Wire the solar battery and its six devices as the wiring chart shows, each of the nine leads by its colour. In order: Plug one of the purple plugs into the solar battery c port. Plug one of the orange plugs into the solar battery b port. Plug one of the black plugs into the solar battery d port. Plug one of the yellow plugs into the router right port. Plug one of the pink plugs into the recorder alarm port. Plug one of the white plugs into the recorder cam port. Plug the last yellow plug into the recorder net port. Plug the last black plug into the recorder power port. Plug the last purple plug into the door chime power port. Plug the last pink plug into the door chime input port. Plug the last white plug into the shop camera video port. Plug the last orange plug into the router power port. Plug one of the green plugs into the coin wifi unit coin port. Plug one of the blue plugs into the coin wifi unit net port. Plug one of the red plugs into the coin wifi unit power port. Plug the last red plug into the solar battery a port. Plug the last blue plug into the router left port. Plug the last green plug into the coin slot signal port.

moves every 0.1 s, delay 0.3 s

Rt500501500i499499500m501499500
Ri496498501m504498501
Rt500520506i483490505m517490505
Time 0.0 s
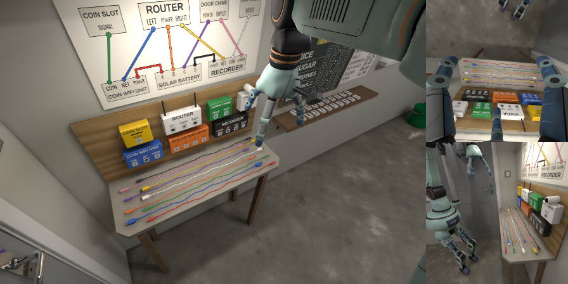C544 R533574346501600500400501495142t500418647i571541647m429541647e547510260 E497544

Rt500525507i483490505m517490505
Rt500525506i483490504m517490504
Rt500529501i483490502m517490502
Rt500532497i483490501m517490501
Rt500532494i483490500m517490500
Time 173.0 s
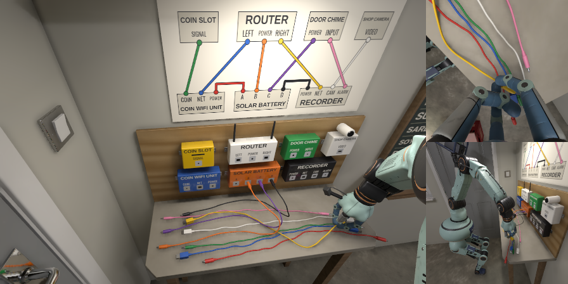C534 R607652347488599504586509550011t500528601i507500644m494500644e576536288 E492534

R501501496491506496500
R502501496491505496500
R502501496491505496500
R502501497491506496500
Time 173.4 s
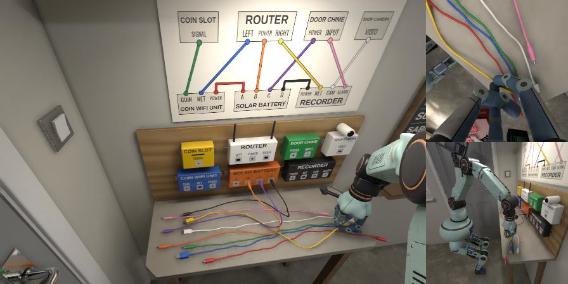C534 R608652345494599492591509541011t500528600i506498643m494499643e575538290 E492534

R502501497491506496500
R502501496490505497500
R502501496490505497500
R502501496491505497500
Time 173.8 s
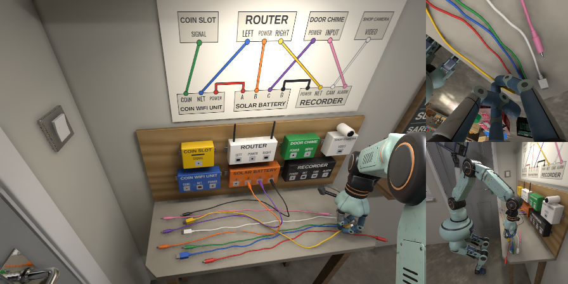C534 R609652343499598479594508532010t500527600i506501644m494501644e575542294 E492534

R501501496491506498500
R502501497490506498500
R502504497490505498500
R502507497492504498500
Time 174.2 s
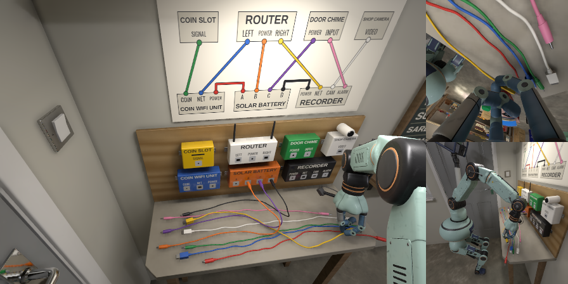C534 R610653341502594465597507523010t500527600i506501644m494501644e576547298 E492534

R501509498495503499500
R501511499
R500511500
R500509499
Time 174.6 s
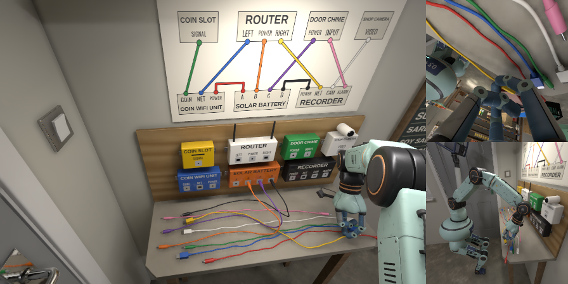C534 R611654339501588452599506515010t500527600i506501644m494501644e577554302 E492534

R500505500
R500502500
hold
hold
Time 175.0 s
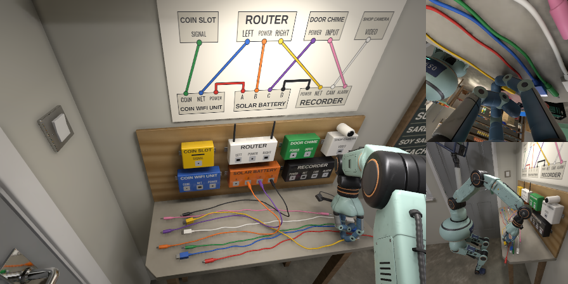C534 R611658339501587451599506513010t500527600i506501644m494501644e578557304 E492534

R500501500
R500502500
hold
hold
hold
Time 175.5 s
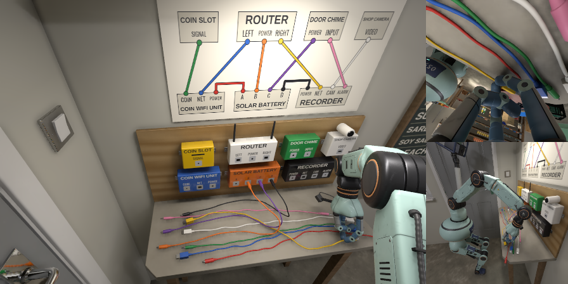C534 R611659339501587451599506513010t500527600i506501644m494501644e578557304 E492534

Rt500501502i509505501m492505501
Ri507504500m493504500
Rt500500499i507503500m493503500
Ri507504502m491505501
Ri503503502m494505502
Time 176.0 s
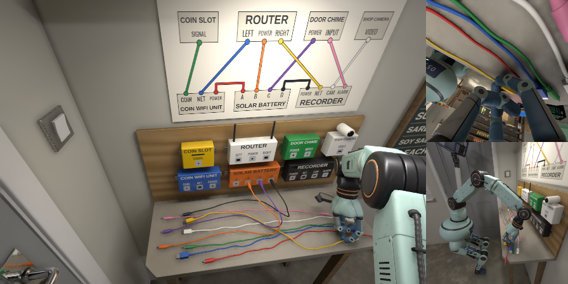C534 R611659339501587451599506513011t500527601i507502644m494502643e578558304 E492534

Ri500502503m497504503
Ri498503503
Rt500500501i497503502
Ri499504502
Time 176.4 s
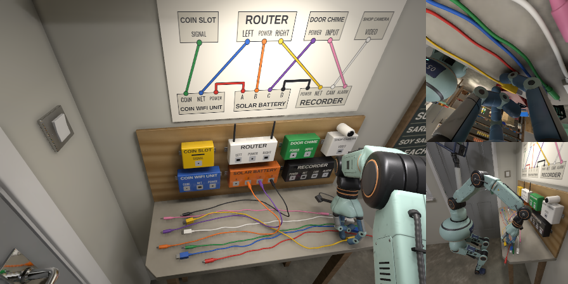C534 R611659339501587451599506513024t500528600i514506644m484508644e578558304 E492534

Rt500501502i501504502
Rt500501502i504503502
Ri508501502
R500500501i510500501
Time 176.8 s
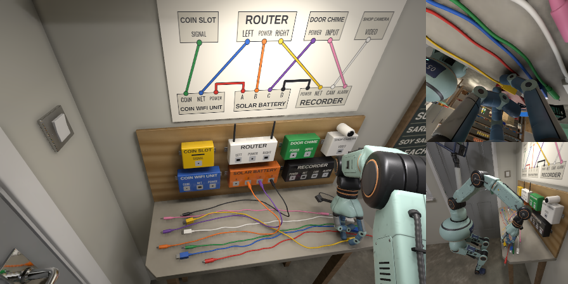C534 R611659339501587451599506513024t500528600i511508646m483510647e578557304 E492534

R500494504i512499500
R500488507501500500500i512499500
R501484505506498500500i503500500
R503483501511497499500i495500500
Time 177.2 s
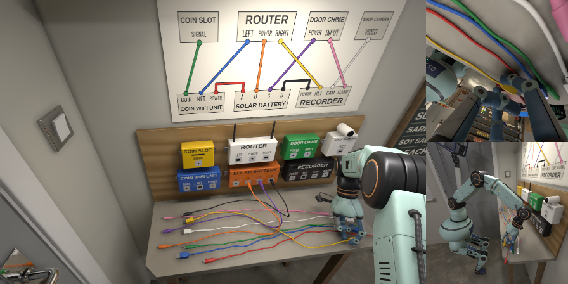C534 R611659339501587451599506513026t500529602i512508647m483510647e578558304 E492534

R504484498515496499500i492501500
R504485497516495499500i493500500
R505486496516495499500
R505487496517496500500i498500500
